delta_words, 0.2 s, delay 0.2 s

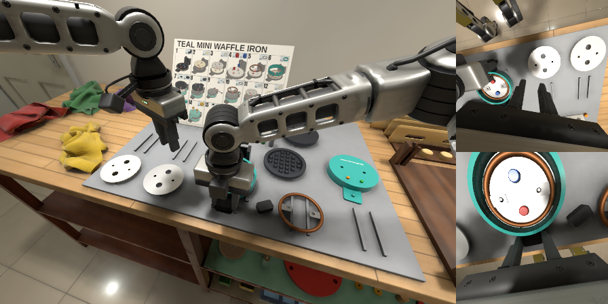R -8 373 239, 0 100 0, 96 0 -27, 37. L -133 257 318, 0 100 0, -76 0 65, 26. Base. Head 1 42. Camera 407, 0 67 74, 100 0 0

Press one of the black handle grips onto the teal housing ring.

R up 4 tipaway 0 close 10 L up 1 away 1 B500500500
